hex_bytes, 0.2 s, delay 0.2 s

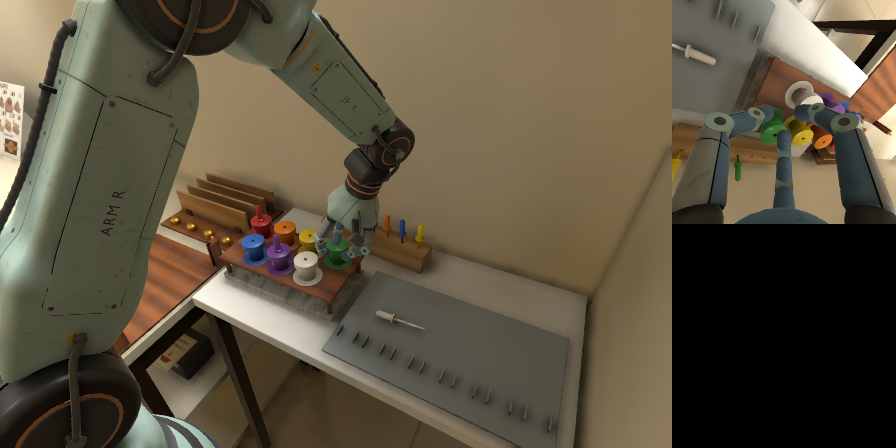R -24 477 564, -32 94 11, -81 -33 49, 28, tips 0 -22 146, 19 11 147, -19 11 147. Base. Camera 644, -3 60 80, 100 5 0

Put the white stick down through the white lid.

7E975A87C9D07EA80CCEA800800800800800800800800800800800800
